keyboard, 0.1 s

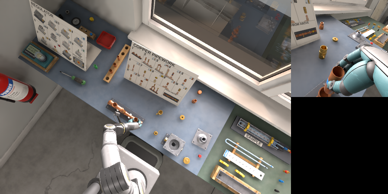R -41 1045 66, 10 90 43, 97 0 -23, 16, tips 13 24 105, 18 53 106, 3 53 105. Base. Camera 1176, 2 98 19, 100 -2 0

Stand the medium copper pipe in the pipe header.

> a1 f1 w1 x15
